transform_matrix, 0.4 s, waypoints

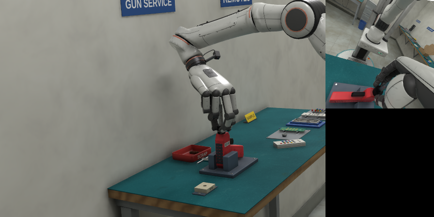R 583 -3 929, -1 -1 -100, -94 34 1, 16, tips 13 47 175, 35 83 177, 9 86 178, -15 61 80, -31 59 72. Base. Camera -253 1314 1305, 62 -76 -20, -78 -62 -7
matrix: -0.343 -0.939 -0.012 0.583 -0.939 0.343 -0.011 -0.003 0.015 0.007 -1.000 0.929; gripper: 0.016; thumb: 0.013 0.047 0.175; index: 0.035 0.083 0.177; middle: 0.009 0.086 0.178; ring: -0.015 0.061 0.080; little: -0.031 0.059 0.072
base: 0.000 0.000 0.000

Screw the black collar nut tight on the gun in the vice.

matrix: -0.292 -0.957 -0.009 0.583 -0.957 0.292 -0.007 -0.002 0.010 0.007 -1.000 0.930; gripper: 0.022; thumb: 0.014 0.044 0.175; index: 0.035 0.086 0.177; middle: 0.010 0.089 0.178; ring: -0.013 0.060 0.080; little: -0.030 0.059 0.072
